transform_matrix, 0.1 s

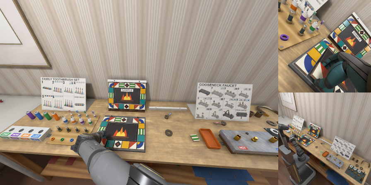R 322 416 43, 1 0 -100, 100 0 1, 39, tips 13 13 105, 18 65 105, 4 65 105. Base. Camera 28 166 615, 83 5 -55, 7 -100 0
matrix: 0.001 1.000 0.011 0.322 1.000 -0.001 0.001 0.416 0.001 0.011 -1.000 0.043; gripper: 0.039; thumb: 0.013 0.013 0.105; index: 0.018 0.065 0.105; middle: 0.004 0.065 0.105
base: 0.000 0.000 0.000

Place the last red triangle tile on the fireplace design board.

matrix: 0.009 1.000 0.012 0.324 1.000 -0.009 -0.009 0.416 -0.009 0.012 -1.000 0.032; gripper: 0.024; thumb: 0.014 0.029 0.102; index: 0.017 0.054 0.103; middle: 0.004 0.060 0.104
